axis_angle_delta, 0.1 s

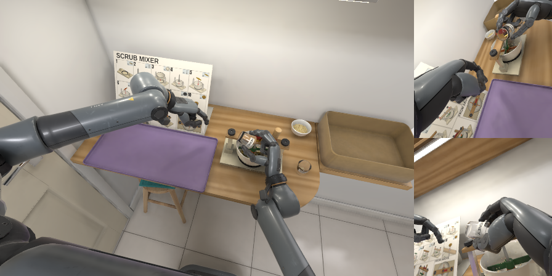R 547 -46 164, 59 79 -15, 67 -38 64, 38, tips 17 18 124, 26 72 124, 6 73 125, -13 42 57. L 561 166 170, -2 0 -100, -68 73 1, 0, tips 35 -78 94, 29 -110 120, 6 -41 65, -13 -37 59. Base. Head 11 53. Camera 123 15 710, 59 12 -80, 20 -98 0

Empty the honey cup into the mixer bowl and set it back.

right position: 0.0 0.4 -0.7; rotation: -1.00 0.07 0.00 8.8; gripper: 2.4; thumb: 0.1 1.4 -0.2; index: 0.0 -0.6 -0.1; middle: 0.0 -0.7 -0.2; ring: 0.0 -0.1 0.1
left position: 0.0 0.0 0.0; thumb: 0.0 -0.1 0.0; index: 0.0 0.0 0.0; middle: 0.0 0.0 0.0; ring: 0.0 0.0 0.0
base: 0.0 0.0 0.0
head: -0.2 0.0
